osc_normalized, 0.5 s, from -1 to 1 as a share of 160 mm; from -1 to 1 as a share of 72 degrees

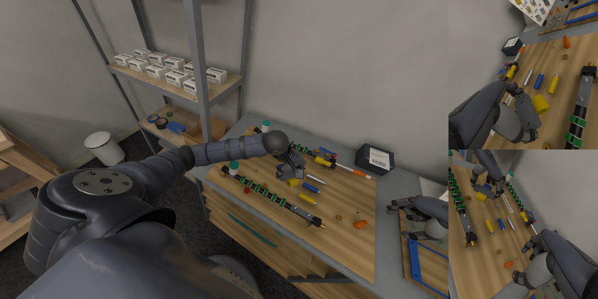R 482 -275 200, 0 0 -100, 82 57 0, 25, tips 15 19 124, 15 75 126, 6 43 74, -10 40 66, -22 39 60. L 522 20 125, 0 0 -100, -80 60 0, 69, tips 16 -4 125, 24 -88 125, 7 -88 125, -10 -42 56, -22 -42 51. Base. Head 35 49. Camera 115 44 633, 54 38 -75, 57 -82 0

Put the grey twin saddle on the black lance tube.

[0.000, 0.000, 0.000, 0.000, 0.000, 0.000, 0.49, 0.000, 0.000, 0.000, 0.000, 0.000, 0.000, 0.000, 0.000, 0.000, 0.000, 0.000, 0.000, 0.000, 0.000, 0.000, -0.310, -0.375, -0.069, -0.006, -0.002, -0.409, -0.13, -0.007, 0.006, -0.003, 0.000, 0.000, 0.000, -0.005, -0.001, 0.007, 0.000, 0.000, 0.000, -0.002, 0.000, -0.006, 0.000, 0.000, 0.000, 0.000, 0.000]
